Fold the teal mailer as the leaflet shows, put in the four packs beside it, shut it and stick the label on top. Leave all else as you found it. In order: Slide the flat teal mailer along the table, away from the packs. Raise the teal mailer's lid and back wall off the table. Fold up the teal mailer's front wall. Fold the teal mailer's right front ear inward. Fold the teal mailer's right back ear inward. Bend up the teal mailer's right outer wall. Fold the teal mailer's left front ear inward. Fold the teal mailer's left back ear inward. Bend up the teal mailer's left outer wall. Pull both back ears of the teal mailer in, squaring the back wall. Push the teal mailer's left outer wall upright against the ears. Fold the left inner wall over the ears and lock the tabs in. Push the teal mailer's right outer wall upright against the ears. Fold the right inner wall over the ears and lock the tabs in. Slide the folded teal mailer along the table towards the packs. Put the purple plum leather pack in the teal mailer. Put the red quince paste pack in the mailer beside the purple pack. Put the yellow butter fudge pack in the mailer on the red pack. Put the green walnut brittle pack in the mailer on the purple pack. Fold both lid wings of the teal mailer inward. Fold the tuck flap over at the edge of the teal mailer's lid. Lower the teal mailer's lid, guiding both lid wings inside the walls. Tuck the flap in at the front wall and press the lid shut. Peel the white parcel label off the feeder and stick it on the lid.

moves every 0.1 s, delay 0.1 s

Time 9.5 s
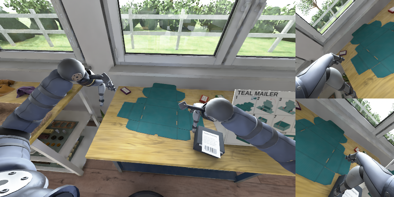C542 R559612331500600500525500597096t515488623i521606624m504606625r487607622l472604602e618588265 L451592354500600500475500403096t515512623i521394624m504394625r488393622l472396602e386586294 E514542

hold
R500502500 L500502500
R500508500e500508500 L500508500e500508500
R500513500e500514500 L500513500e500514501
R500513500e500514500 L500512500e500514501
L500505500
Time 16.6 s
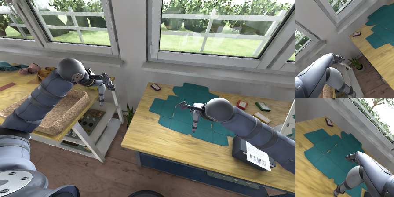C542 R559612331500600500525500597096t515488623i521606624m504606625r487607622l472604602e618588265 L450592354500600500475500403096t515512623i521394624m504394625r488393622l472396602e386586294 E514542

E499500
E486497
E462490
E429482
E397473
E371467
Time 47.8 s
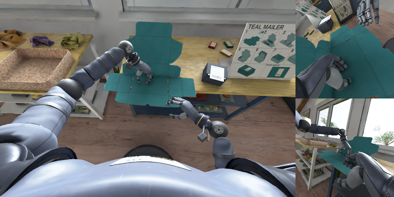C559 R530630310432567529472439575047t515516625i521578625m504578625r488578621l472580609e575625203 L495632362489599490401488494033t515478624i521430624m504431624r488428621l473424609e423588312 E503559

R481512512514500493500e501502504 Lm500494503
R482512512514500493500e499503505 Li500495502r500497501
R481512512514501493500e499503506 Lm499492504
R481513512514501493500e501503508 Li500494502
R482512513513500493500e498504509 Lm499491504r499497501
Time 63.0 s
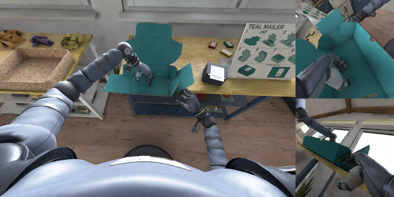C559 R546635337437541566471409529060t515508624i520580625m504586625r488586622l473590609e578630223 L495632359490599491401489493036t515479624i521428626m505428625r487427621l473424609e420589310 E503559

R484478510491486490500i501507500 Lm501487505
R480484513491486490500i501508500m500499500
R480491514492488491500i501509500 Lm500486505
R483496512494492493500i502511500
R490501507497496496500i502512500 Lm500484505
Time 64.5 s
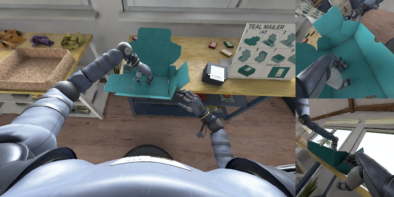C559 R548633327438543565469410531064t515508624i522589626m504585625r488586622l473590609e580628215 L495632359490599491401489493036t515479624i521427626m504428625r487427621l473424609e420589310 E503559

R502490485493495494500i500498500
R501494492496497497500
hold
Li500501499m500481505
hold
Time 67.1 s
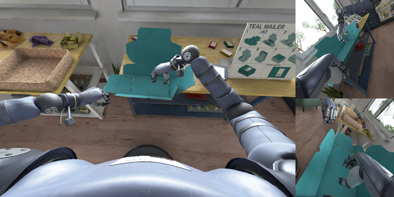C559 R518622350497600493406499533037t515521624i521572625m504572625r488573622l473575609e592599291 L449623316525595518427531439000t515458624i521450625m504451624r487449622l472447609e363550248 E503559

R500506507498497496500 L509511501503497498500t501499499i500503499
R499506508498497496500 L508511502503497498500i500503499
R498507508498498496500 L507512502502497497500m500501499
R498507508498498496500 L508512502503497497500
R499511508498497496500 L512516502504495497500
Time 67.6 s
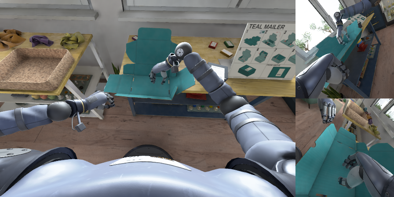C559 R517626355506599488404509528037t515521624i521572625m504572625r488573622l473575609e585596297 L454630316529592525433538437000t515459623i521449626m504451625r487449622l472447609e364561250 E503559

R499516507498497496500 L514519502505494496500
R500518504 L509513502503496497500
R500517501500500499500
R501516499 L500500500501500500500
R503518499m500503502
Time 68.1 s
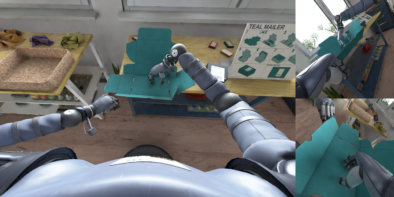C559 R516632357510599487404513525035t515521624i521571625m504570624r488572621l473575609e582596299 L459636318532590531439544435000t515459623i521449626m504451624r487449622l472447609e366571249 E503559

R504518499i500503501m500505502 L500501502
Rm500507503r500503501
Ri500505502m500508503
Ri500506502m500509504r500504501
Rm500510504
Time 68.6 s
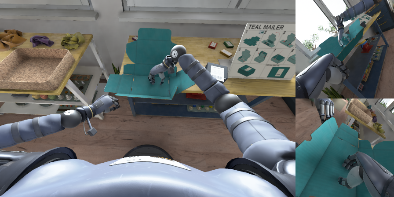C559 R516632358508599489404511525033t515521624i521569624m504568623r488571621l473575609e582597299 L459636318532589532438545435000t515459623i521449626m504451624r487449622l472447609e366572250 E503559

R504518499i500507502m500511504r499505501
Rm499511504 L501501503
Ri500508502m499512504 L501502504
Rm499513504 L501502504
Rm499514505
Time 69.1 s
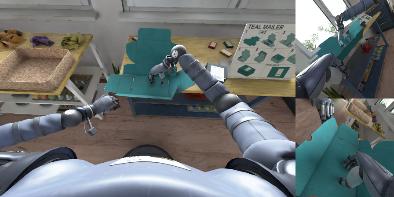C559 R516632358508599489404511525034t515521624i521570625m504569624r487573621l473575609e582597299 L459636318532589532438545435000t515459623i521449626m504451624r487449622l472447609e366572250 E503559

Ri500509503
Rm499515505
Rm500516505 Lt501496500i500503499
Ri501510501r500499500 Le501505495
Rm500516504r501498500 Le502509491
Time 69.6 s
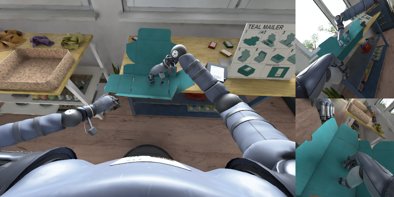C559 R516632358508599489404511525034t515521624i521570626m504570625r487576622l473575609e582597300 L459636319532589532438545435000t515459624i521449626m504451625r487449622l472447609e366572250 E503559

Ri501511501m500517504 Le502510490
Ri500511501m499517504r500498499 Le502510490
Rm499518504 L500501503t500497499e503510490
Ri500511501m499518504 Le503510490
Ri500511501m499518504 Le504511489
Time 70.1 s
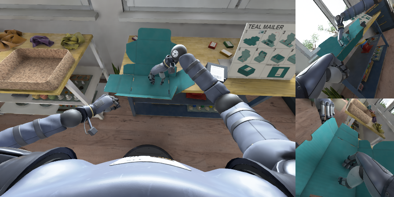C559 R516632358508599489404511525035t515521624i521571626m504571625r487573621l473575609e582597300 L459636319532589532438545435000t515458624i522449626m504451625r487449622l472447609e367577245 E503559

Rm499519504 Le504512489
Ri500512500 Le505512489
Rm499519504 Le505512490
Rm499519504
Rm499520505
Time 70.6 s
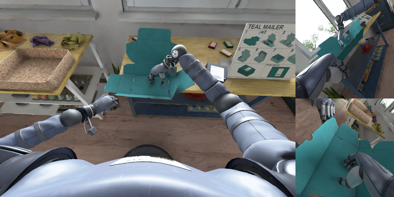C559 R516632358508599489404511525036t515521624i521572625m504571624r487573621l473575609e582597300 L459636319532589532438545435000t515458624i522449626m504451625r487449622l472447609e369584239 E503559

hold
hold
Rm499520506 L500499508499499499500
Ri501511502m499521506 L499495515499498498500
L496491525500498497500
L494488533501497496500
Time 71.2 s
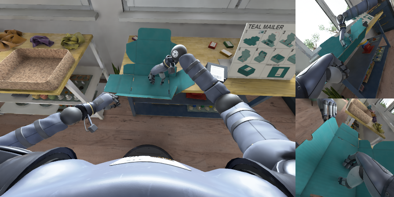C559 R516632358509599489404511525037t515521624i521573625m504572624r487573621l473575609e583597300 L458633324533588532441547434000t515458624i522449626m504451625r487449622l472447609e369583243 E503559

L496485535502498497500
L501483534503499499500
L510482531505501502500
L519482528506503505500
Ri500510501 L527484523504503508500
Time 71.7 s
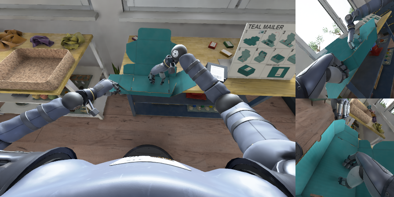C559 R516631358508599489404511525037t515521624i521573625m504572625r487573621l473575609e583597300 L460624338534586538441551437000t515458624i522449626m504451624r487449622l472447609e370584252 E503559

L532488517501503511500
L536494509500504515500
L537499502500503516500
L530502498501502513500i500502499
Rm498521505 L519503497502502508500
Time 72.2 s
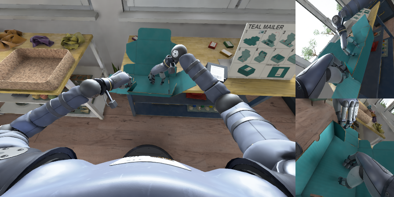C559 R516631358508599489404511525037t515521624i521573625m504572625r487573621l473575609e583597299 L478619343515591540427537442000t514459624i522449626m504451625r487449622l472447609e383597269 E503559

Ri501509501 L503503501500501502500
L490502505498499496500
L476503507498498490500
L465504506498497487500
L459506507498497486500
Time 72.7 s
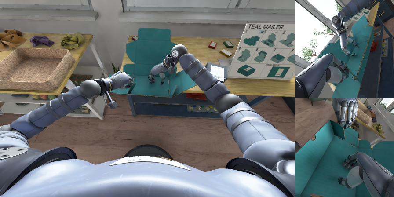C559 R516631358508599489404511525037t515521624i521573625m504572625r487573621l473575609e582597299 L474620343519590540429540442000t515458624i522449626m504451625r487449622l472447609e382597269 E503559

L460508510496497486500
L465507520493497488500
L471504530490497491500i499503499
L475503540488497493500
Rm498522505 L479504547487497494500
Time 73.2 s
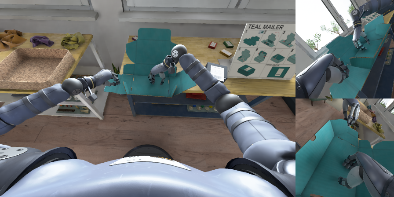C559 R516631358508599489404511525037t515521624i521573625m504572625r487573621l473575609e583597300 L455622354536588529443546432000t515458624i521449626m504451625r487449622l472447609e371578266 E503559

L485506553487497494500
Ri501508501 L491509556488497495500
L495511558488496496500
L496512559489496497500
L497512558489497498500
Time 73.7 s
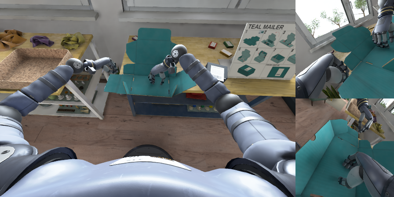C559 R516631358508599489404511525037t515521624i521573625m504572625r487573621l473575609e583597300 L450625382543589512451534420000t514458624i521449626m504451625r487449622l472447609e385587286 E503559

L499512554489497498500
L504512543490497498500
L511511527490499499500
L517511514490500500500
L521510507491500500500
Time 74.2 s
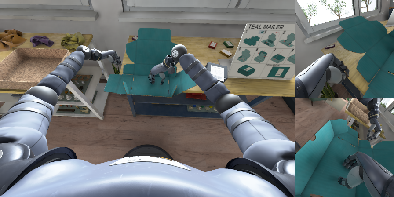C559 R516631358508599489404511525037t515521624i521573625m504572625r487573621l473575609e583597299 L454629399546589496454520414000t514458624i521449626m504451625r487449622l472447609e405586305 E503559

L521508500491500498500
L516504495491499496500
L509500489490498493500
L502496482489495489500
Ri501507501 L499493476490494487500e474506479
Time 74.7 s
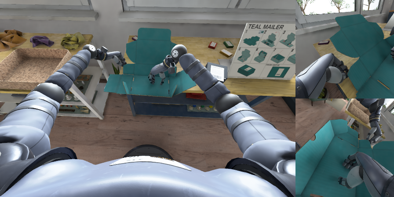C559 R516632358508599489404511525037t515521624i521573625m504572624r487573621l473575609e582597299 L462629394553583484457510410000t514458624i521449626m504451625r487449622l472447609e407587306 E503559

Rm498523505 L500491474494495487500t501497499e471506475
L505489474500497491500
L511489475507498495500t501497499
L516489478512497500500
L519491483513496505500t501493498i499505498
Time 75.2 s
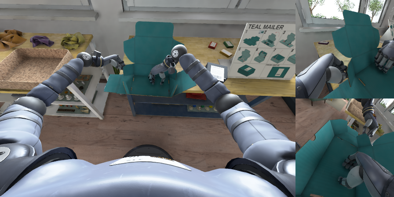C559 R516632358508599489404511525036t515521624i521573625m504571624r487573621l473575609e583597299 L466621378566574491466519408000t514458624i521449626m504450625r487449622l472447609e391590290 E503559

L522493488513495508500t503482493i499511496m500504498
L523494494513495509500t504471485i498517492m501507496e492488499
L523496497511496510500t505470483i498519491m501508496e500494504
L524499500510495512500t505473485i497518491
L525502504508494515500t505474485
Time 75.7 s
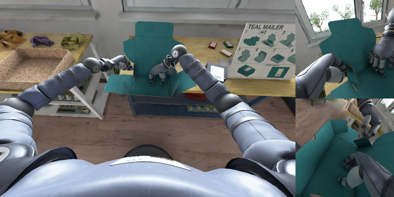C559 R516632358508599489404511525036t515521624i521573625m504571624r487573621l473575609e583597299 L478618374551585515469534411000t514453622i522450625m504450625r487449622l472447609e388587290 E503559

L522504507507493515500
L518504509505492514500t503483490i498512494m500506497
L512505507503493510500t502491495i499507497m500503499
Rm498524504 L506504506502495505500t501500499i499502499m500501500
L497504504499499500500t500504501i498499501m500499501
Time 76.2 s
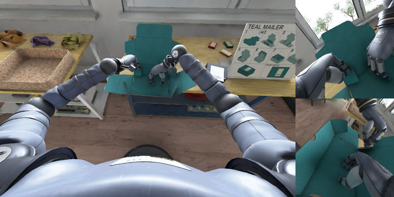C559 R516632358508599489404511525037t515521624i521573625m504572624r487573621l473575609e582597299 L485619376531591528473536411000t514454622i524450625m504450625r487449622l472447609e399595294 E503559

L490503502497503494500
Ri501506501 L483502501495506489500t500502500
L479502499493508486500
L477502501492508485500
L476505505491507486500
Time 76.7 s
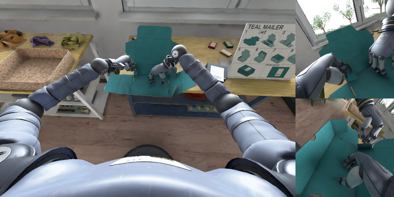C559 R516632358508599489404511525037t515521624i521573625m504572624r487573621l473575609e583597299 L479618375547586517470534411000t513457622i522449626m504450626r487449622l472447609e391590291 E503559

L474508509489505488500e491492496
L473509511488505490500m500501500e501507496
L477510510489506491500m500501499
L482508509491505492500
L488507507494503494500t501499500
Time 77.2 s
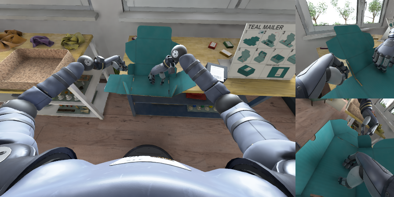C559 R516632358508599489404511525037t515521624i521573625m504572624r487573621l473575609e583597299 L465621377565576494466522409000t513458622i522450626m503450625r487449622l472447609e389589289 E503559

L494504504
Li500501500
hold
Ri501505501 L500503503499500500500
Lt501499500
hold
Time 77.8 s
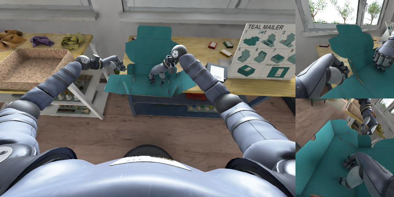C559 R516632358508599489404511525037t515521624i521573625m504572624r487573621l473575609e583597299 L464622378567574492466521408000t513457622i522450626m503450625r487449622l472447609e389590289 E503559

L500503503
hold
L499505504t501499500
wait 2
L500503503
hold
Lt501499500
L498503499501500500500t501504501i501496501m500496501r500495501l499495501
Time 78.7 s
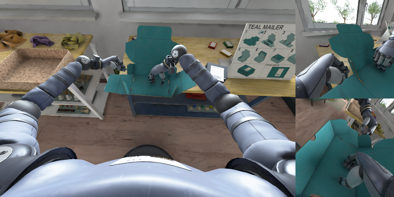C559 R516632358508599489404511525037t515521624i521573625m504572624r487573621l473575609e583597299 L464622378567574492466521408000t513457623i522449626m503450625r487449622l472447609e389590289 E503559

L496504494504500500500t500519502i501483502m499481502r499481502l498484502
Ri501504501 L492504484509500499500t501530502i501472501m500473501r499470501l499472502
L488504474514500497500t500531501i500471500m501474500r501475499l500474500
L485506467517500496500i498481499m501484499
Rm498521505 L485506465518500496500t501509500i498490498m501489499r501491499l502490498
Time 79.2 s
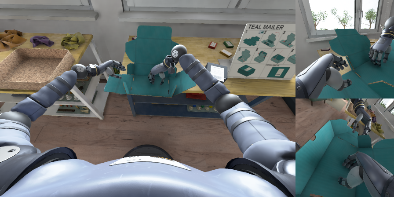C559 R516632358508599489404511525037t515521624i521573626m504573624r487573621l473575609e583597299 L460623368569572504467537413050t514486625i523421627m504422626r487421622l471419611e384592279 E503559

L484508463518500497500
Rm499521505 L482510463518500497500t501501500
Rm499520505 L480513461519500497500l500499499
L478515459519500498500l499498499e521532437
L480517459519501498500e528529442
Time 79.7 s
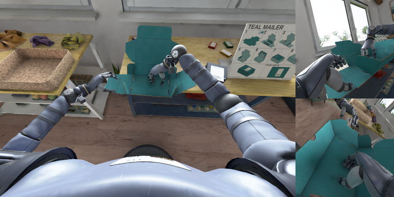C559 R516632359508599490404511525037t515521624i521572626m504573624r487573621l473575609e583597299 L449627345572562531470569434062t515492625i521415625m504414626r488414622l473413610e385608242 E503559

Rm499519505 L484520463519501498500l499498499e536528451
L494528470519501497500e544530464
L507536478519501497500e548530480
Rm499518505 L517542484519501497500e549528494
L521544488519501497500e546525504
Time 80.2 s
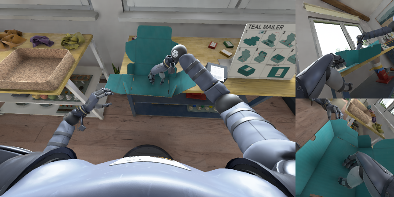C559 R516632359508599490404511525037t515521624i521572626m504573624r487573621l473575609e583597299 L447639331574546549472587460062t515492625i521415625m504414626r488414622l473415610e402620226 E503559

L522539496516499497500e539520511
Rm499517506 L520532506511497498500
Ri500505501 L517523517506495500500
L514515526502493500500
Rm499517505 L511506528500493500500
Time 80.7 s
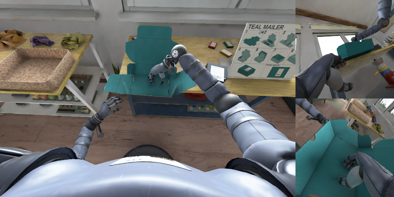C559 R516632359508599490404511525036t515521624i521572626m504572625r487573621l473575609e583597299 L458655334572530563477595480062t515492625i521415625m504414626r488414622l473415610e425631233 E503559

Ri500506500 L507498525500495501500
L503488517500497501500
L500479509499499500500
L501473504498502501500e487496493
L504470503498504502500e481495495
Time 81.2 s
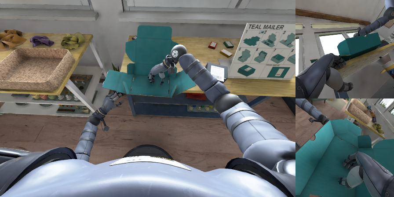C559 R516632359508599490404511525037t515521624i521573625m504572624r487573621l473575609e583597299 L460649341569531566478595479062t515492625i521415625m504416626r488414622l473415610e427631235 E503559

L506470505496507504500m499498499
Ri500504501 L506472506494510506500
Rm500517506 L509473507493512509500i500497500
L514476508492513511500i500495500
Ri500504501 L519481510492514511500i500492500
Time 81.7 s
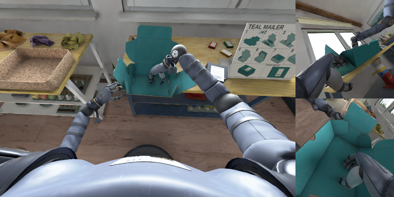C559 R516632359508599490404511525037t515521624i521573625m504572625r487573621l473575609e583597299 L465632343574547548460588475060t515492625i521420625m503414625r488414622l473415610e408625240 E503559

L522487512493513511500i500491500m501501501e471482538
L520493512495511509500i501490500e481485534
Rm500518505 L515498509497507507500i501489500
L509502505498503503500i501489500
L501504501500499499500i502490500
